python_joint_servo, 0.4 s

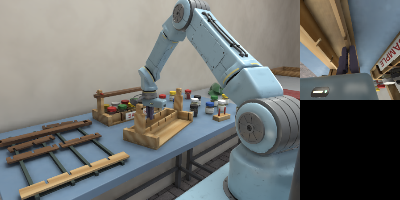R joints 19 47 7 92 -21 49 54, 606 -136 52, -1 0 -100, 96 27 -1, 5. Torso joints 519. Base. Camera -94 486 383, 72 -64 -26, -67 -75 0
arm.servo_j([0.324, 0.819, 0.127, 1.602, -0.369, 0.862, 0.943])
arm.gripper.move(0.005)
torso.move(0.519)
base.move(0.000, 0.000, 0.000)

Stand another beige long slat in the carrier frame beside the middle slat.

arm.gripper.move(0.020)
